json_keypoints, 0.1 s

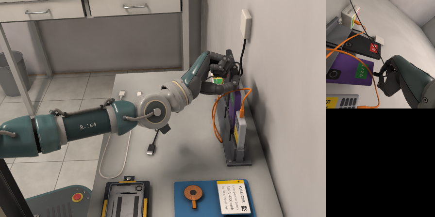R 594 -356 176, 93 -36 -7, 36 87 34, 0, tips 14 40 107, 19 52 109, 7 45 63, -11 43 55, -22 42 51. Base. Camera 253 -896 597, 22 75 -63, 94 -33 -6
{"arm": {"points": [482.3, -313.6, 184.0, 590.5, -365.0, 172.4, 597.7, -347.6, 179.2], "thumb": [14.3, 40.2, 106.9], "index": [19.1, 52.2, 108.8], "middle": [6.8, 45.4, 62.9], "ring": [-10.5, 43.2, 55.4], "little": [-22.0, 42.1, 50.6]}, "base": [0.0, 0.0, 0.000]}

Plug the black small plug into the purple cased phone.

{"arm": {"points": [482.2, -311.1, 174.3, 589.0, -365.3, 161.7, 596.7, -348.1, 168.4], "thumb": [19.8, 57.6, 94.7], "index": [22.9, 34.2, 94.9], "middle": [6.8, 45.4, 63.1], "ring": [-9.9, 43.7, 55.0], "little": [-21.5, 42.2, 50.7]}}
